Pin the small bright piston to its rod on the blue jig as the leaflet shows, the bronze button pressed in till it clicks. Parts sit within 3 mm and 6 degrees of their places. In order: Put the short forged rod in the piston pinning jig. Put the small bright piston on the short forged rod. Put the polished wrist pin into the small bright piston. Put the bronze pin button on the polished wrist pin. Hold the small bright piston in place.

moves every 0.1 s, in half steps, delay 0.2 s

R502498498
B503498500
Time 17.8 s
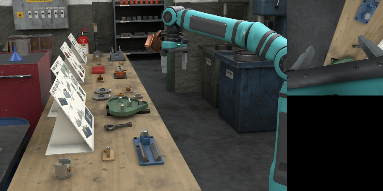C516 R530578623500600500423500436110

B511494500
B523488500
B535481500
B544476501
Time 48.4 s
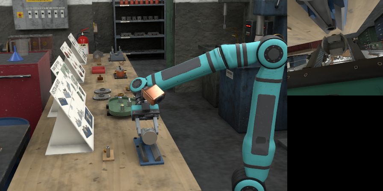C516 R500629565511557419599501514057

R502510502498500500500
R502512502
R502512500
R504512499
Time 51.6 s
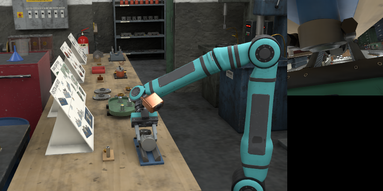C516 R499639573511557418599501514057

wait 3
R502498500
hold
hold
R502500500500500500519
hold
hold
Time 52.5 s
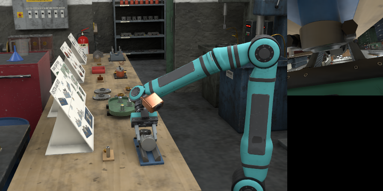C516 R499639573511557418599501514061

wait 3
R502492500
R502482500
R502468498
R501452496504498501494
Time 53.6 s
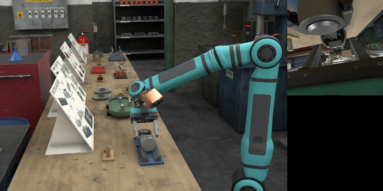C516 R499633572511558420599500514070

R422460453567500510500
R404482453574500513491
R386506456577500512500
R379524461578500514497
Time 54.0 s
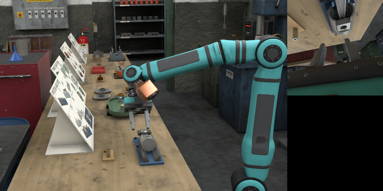C516 R489623565509581443599499514038

R384530466572502513500
R399528472561500511500
R425520479545500510500
R451512487532500506500
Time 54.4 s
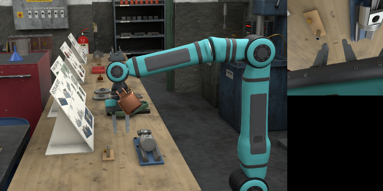C516 R470627559503598482599499514035

R474506493
hold
R498500500502500502500
hold
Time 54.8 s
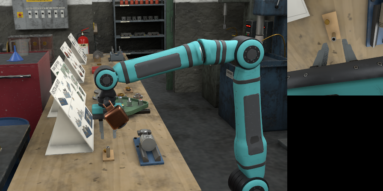C516 R461629557500600499599500514035

R502498500
hold
R502502500
R502508502
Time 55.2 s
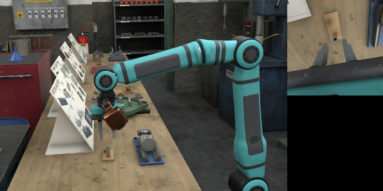C516 R461629557500600500599500514035

R502518502
R502530502
R502538500500502500500
R502540500
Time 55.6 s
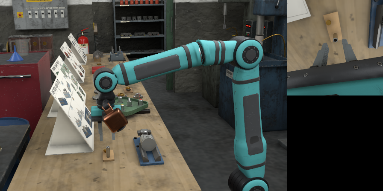C516 R461631557500600500599500514035

R502534500
R504526501
hold
R504506499
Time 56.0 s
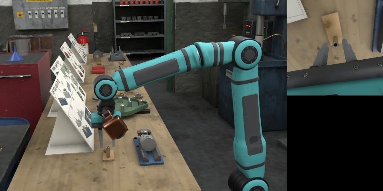C516 R461638557500600500599500513035

R502500500
hold
hold
hold
R504498499500500500465
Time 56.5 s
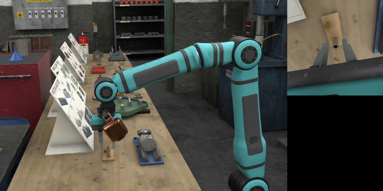C516 R461639557500600500599500513035

hold
hold
hold
hold
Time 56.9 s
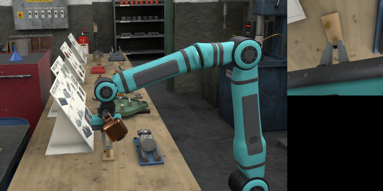C516 R461639557500600500599500513014

hold
R502490500
R502482500
R504468499
R506454501
R519440505
R535434512
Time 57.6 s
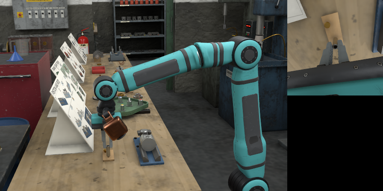C516 R461638557500600500599500513014

R561436521
R587442531
R611450539
R628458544
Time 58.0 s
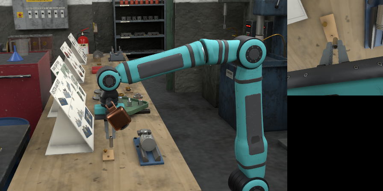C516 R465628559500600500599500513014

R630466543
R622474543
R602484534
R578494526
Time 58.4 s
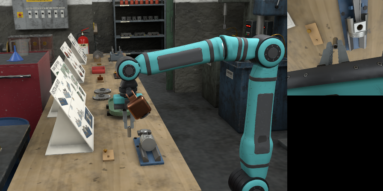C516 R487620566500600500599501513014

R550502515
R528506509
R513506504
hold
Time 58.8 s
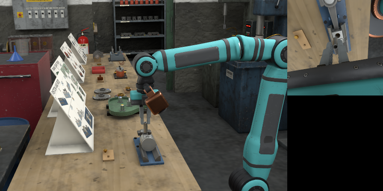C516 R498619570500600500599500513014

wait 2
R502498500
R500502500
R500506500
R500510500
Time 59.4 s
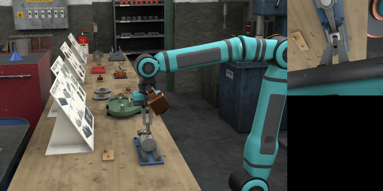C516 R500621571500600500599500513014

R502512500
R502512500
R502512500
R502514500
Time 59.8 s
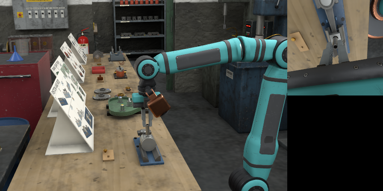C516 R499622571500600500599500513014

R504514497
R504512497
R504512497
R502512498
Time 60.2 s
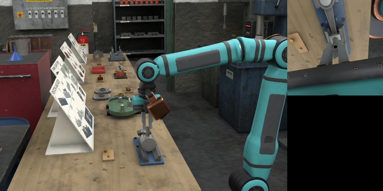C516 R499625571500600500599500513014

R502512498
R502512498
R502512498
R504512497
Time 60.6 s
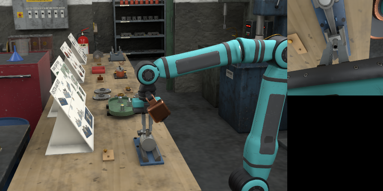C516 R499627571500600500599500513014

R502514500
R502514500
R502512500
R502512500
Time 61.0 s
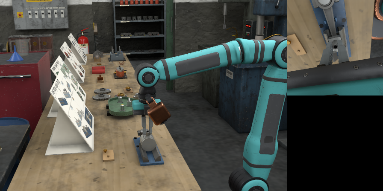C516 R499630571500600500599500513014

R502510500
R502508500
hold
hold
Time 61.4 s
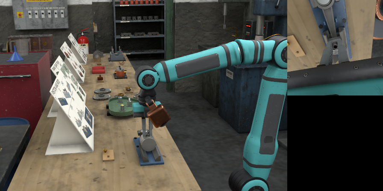C516 R499632571500600500599500513014

hold
R502498498500500500512
hold
hold
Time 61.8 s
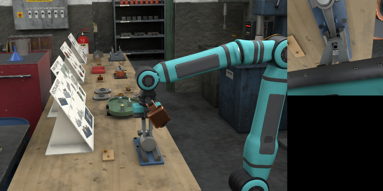C516 R499633571500600500599500513017

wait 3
R502490500
R498484500500498502500
R482476499500490502500
R461474499500480500505
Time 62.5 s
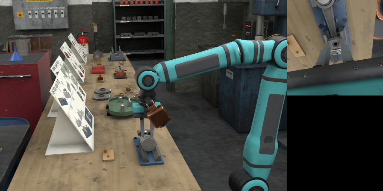C516 R499632570500600500599500513026

R424480498502464500500
R391492496502450500507
R364508492502438500500
R352522491500430500500
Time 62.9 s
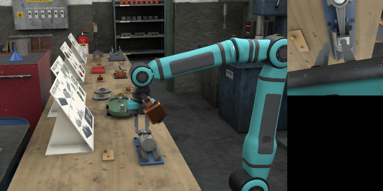C516 R492629570500600500597500526034

R356530490500432502500
R372532489500438502500
R405526491500452502500
R435520492500466502500
